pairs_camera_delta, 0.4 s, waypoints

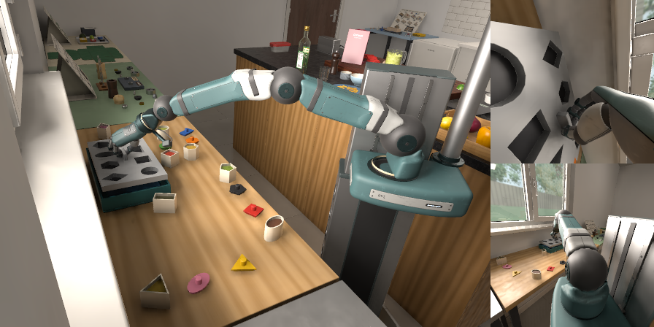R -396 -37 1150, -34 46 82, -89 14 -44, 7, tips 14 35 124, 24 57 125, 7 58 125. Base. Camera 643, 5 -87 -48

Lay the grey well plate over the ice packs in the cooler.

position x=-1 y=+17 z=+9 rotation rx=+0.0 ry=-0.1 rz=+0.0 grip=-7 thumb thumb_x=+2 thumb_y=+16 thumb_z=-5 index index_x=-1 index_y=-6 index_z=-2 middle middle_x=-2 middle_y=-7 middle_z=-3 | base forward=+0 left=+0 turn_left=+0.0
